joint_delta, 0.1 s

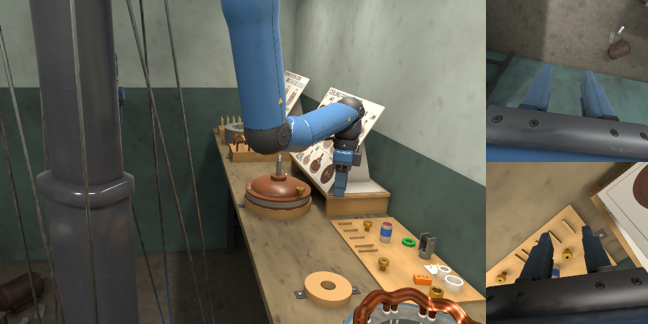R joints 14 6 93 0 -98 64, 478 -313 105, 0 0 -100, 98 20 0, 40. L joints 45 -7 125 1 -103 -2, 347 458 217, 19 18 -97, -67 74 0, 40. Torso joints 845. Base. Camera -520 -591 515, 81 49 -32, 52 -85 2

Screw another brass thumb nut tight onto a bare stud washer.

R540512480498511275500 B500500500
